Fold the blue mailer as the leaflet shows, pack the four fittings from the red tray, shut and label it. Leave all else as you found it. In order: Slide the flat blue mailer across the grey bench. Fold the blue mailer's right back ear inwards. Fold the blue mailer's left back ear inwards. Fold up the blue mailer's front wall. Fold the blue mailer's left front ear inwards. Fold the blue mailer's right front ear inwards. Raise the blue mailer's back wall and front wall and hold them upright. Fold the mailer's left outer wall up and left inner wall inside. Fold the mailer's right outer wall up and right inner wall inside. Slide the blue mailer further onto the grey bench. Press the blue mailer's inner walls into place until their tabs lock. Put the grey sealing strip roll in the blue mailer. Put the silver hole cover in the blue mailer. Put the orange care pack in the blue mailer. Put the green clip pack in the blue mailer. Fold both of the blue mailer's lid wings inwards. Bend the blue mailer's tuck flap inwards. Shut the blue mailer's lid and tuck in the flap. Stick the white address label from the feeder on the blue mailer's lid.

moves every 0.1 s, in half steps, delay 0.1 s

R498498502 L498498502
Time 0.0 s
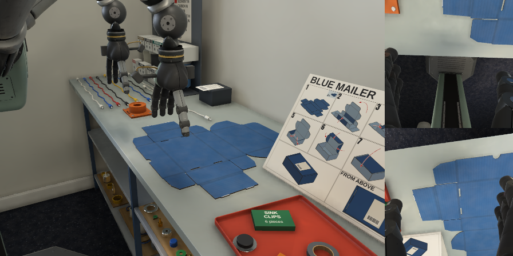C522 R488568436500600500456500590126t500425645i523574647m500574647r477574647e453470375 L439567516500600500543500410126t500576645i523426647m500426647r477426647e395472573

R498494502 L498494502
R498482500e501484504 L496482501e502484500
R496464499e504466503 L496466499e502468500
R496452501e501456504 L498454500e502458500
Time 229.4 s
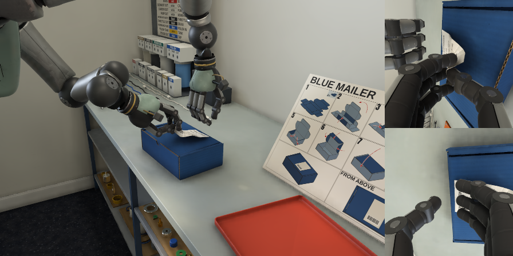C522 R512579470508599506418510444020t500480645i523518646m500518647r477518647e501478398 L488583459568557547453582468000t500505644i523501644m500493647r477503644e405569498

hold
R496498498 L498498499
hold
hold
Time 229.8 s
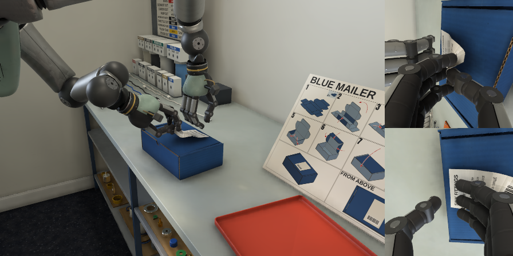C522 R508582473508599506418510444020t500480645i523518646m500518647r477518647e500481402 L488583460567557547453582467000t500505644i523501644m500493647r477503644e405569498

hold
R499498502 L498500499
L500502500
hold
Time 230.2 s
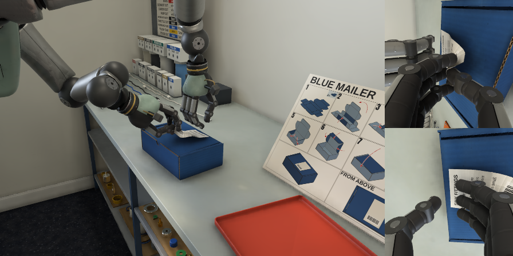C522 R508582473508599506418510444020t500480645i523518646m500518647r477518647e500481402 L488583460567557547453582467000t500505644i523501644m500493647r477503644e405569498

hold
hold
L488502496
L479506493
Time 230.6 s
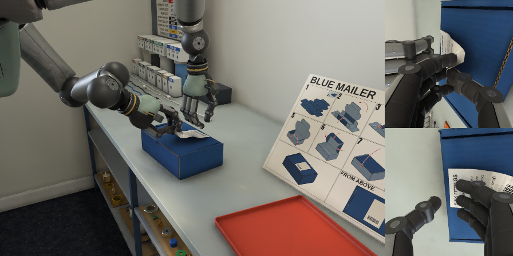C522 R508582473508599506418510444020t500480645i523518646m500518647r477518647e500481402 L488583460567557547453582467000t500505644i523501644m500493647r477503644e405569499

L481512493
L488514494m500516492
L493510496
hold
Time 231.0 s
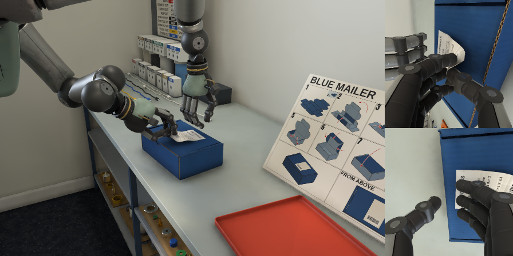C522 R508582473508599506418510444020t500480645i523518646m500518647r477518647e500481402 L484585458567557547453582468000t500505644i523501644m500493647r477503644e403569499

hold
hold
L500494500
L502488501
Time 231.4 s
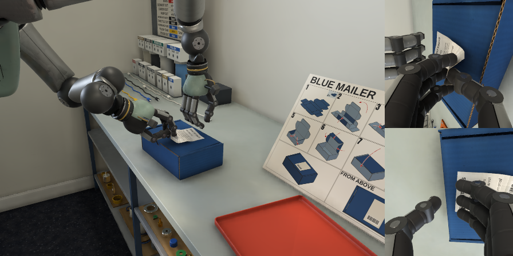C522 R508582473508599506418510444020t500480645i523518646m500518647r477518647e500481402 L484586458567557547453582468000t500505644i523501644m500492647r477503644e403569499

L504486502
L502486501
L500490500
hold
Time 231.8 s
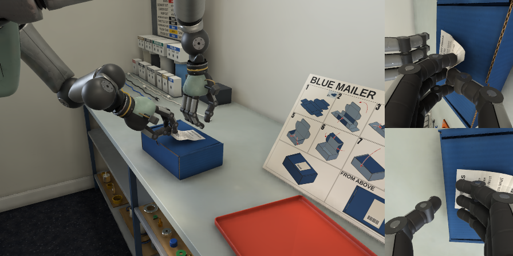C522 R509582473508599506418510444020t500480645i523518646m500518647r477518647e500481402 L485584459567557547453582467000t500506644i523501644m500493647r477503644e403570499

hold
L500498496500496500500e509496500
L502498492500492500500e520488506
L505498491500492500500e528480515
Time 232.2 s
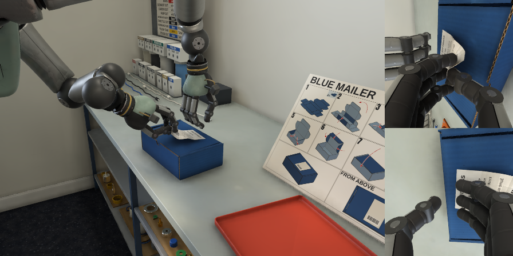C522 R508582473508599506418510444020t500480645i523518646m500518647r477518647e500481402 L485583459567557548453582467000t500506644i523501644m500493647r477503644e404569498

L503498495500492500500e529474522
L501500498500494500500r500501500e519482516
Le508492506
hold
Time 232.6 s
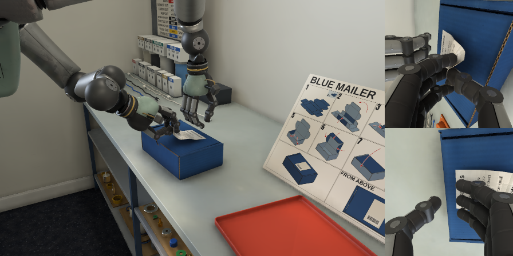C522 R509582473508599506418510444020t500480645i523518646m500518647r477518647e500481402 L486583458564557552455582464000t500506644i523501644m500493647r477503644e409565502

hold
R492520498
R488540498 L498498499
R489540499
